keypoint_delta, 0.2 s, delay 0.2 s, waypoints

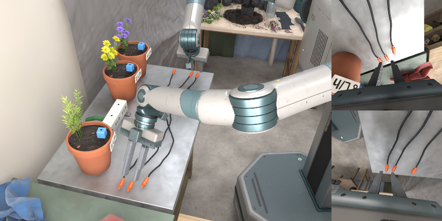R 130 829 1314, 19 84 51, -94 0 34, 30. L -122 828 695, -28 87 -42, 83 0 -55, 30. Base. Camera 879, -1 63 77, 100 1 0

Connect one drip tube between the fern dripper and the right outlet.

R502508500491500502508500495 L501509499492501505507500494 B500500500
